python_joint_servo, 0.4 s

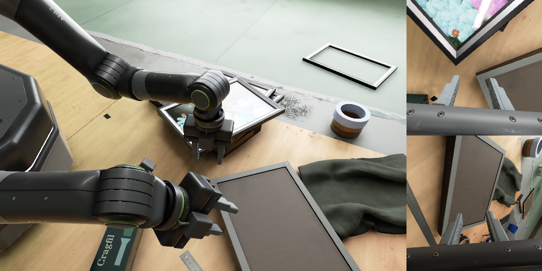R joints 50 -20 48 11 -57 47, 686 149 199, 46 51 -73, 27 70 66, 40. L joints 30 18 76 18 -106 -69, 565 324 123, 0 0 -100, 95 31 0, 50. Torso joints 43. Camera 771 -75 647, -34 62 -70, 88 48 0
right.servo_j([0.875, -0.350, 0.831, 0.186, -0.987, 0.816])
right.gripper.move(0.040)
left.servo_j([0.524, 0.323, 1.325, 0.321, -1.845, -1.204])
left.gripper.move(0.050)
torso.move(0.043)

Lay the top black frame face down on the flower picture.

right.servo_j([0.808, -0.341, 0.796, 0.268, -0.696, 0.893])
left.servo_j([0.579, 0.282, 1.166, 0.278, -1.746, -1.487])
